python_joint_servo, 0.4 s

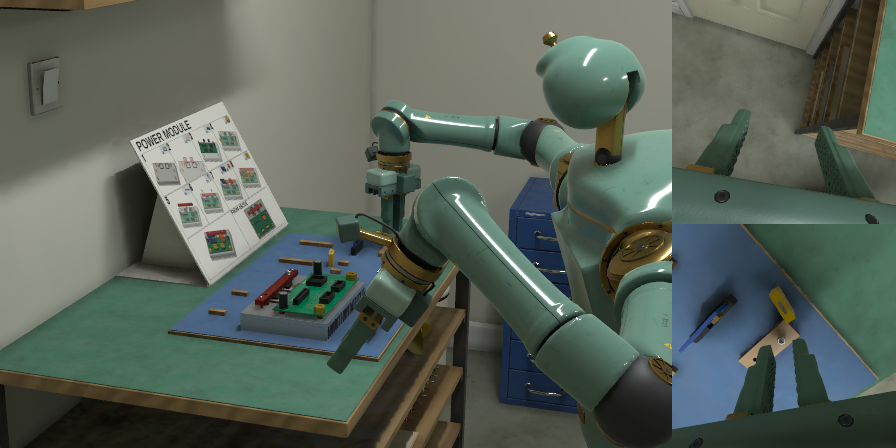R joints 112 90 -89 89 -129 117 6, 443 -588 57, 0 0 -100, -72 -69 0, 17. L joints 79 76 -31 126 -132 111 -4, 515 346 184, 53 -11 -84, -21 -98 0, 60. Torso joints 162. Camera 491 1568 702, 3 -96 -29, -100 -3 1
right.servo_j([1.950, 1.575, -1.550, 1.555, -2.252, 2.040, 0.102])
right.gripper.move(0.017)
left.servo_j([1.373, 1.331, -0.547, 2.195, -2.306, 1.932, -0.070])
left.gripper.move(0.060)
torso.move(0.162)

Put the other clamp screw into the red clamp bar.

right.servo_j([1.917, 1.572, -1.570, 1.552, -2.210, 1.963, 0.145])
left.servo_j([1.373, 1.332, -0.546, 2.196, -2.305, 1.932, -0.070])
